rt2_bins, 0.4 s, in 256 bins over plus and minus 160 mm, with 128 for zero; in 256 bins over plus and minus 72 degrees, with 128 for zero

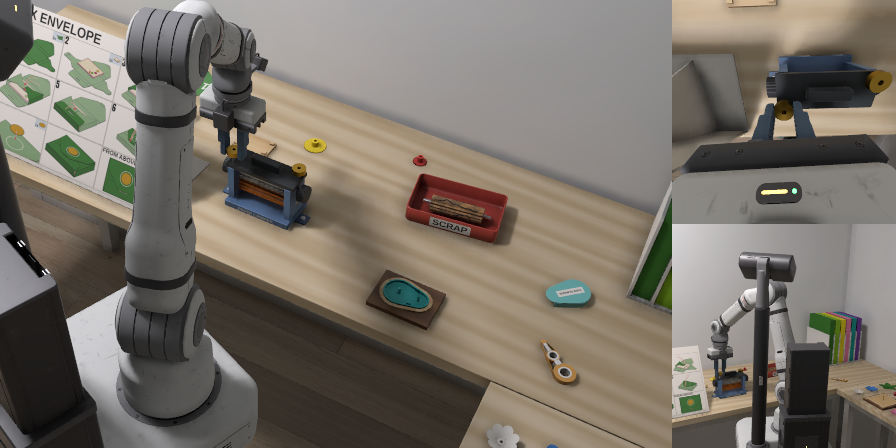R 404 281 127, -1 0 -100, 41 -91 0, 24. Base. Camera -347 -748 1205, 50 50 -70, 74 -67 6

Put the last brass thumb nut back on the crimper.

0 128 129 124 128 128 128 224 128 128 128
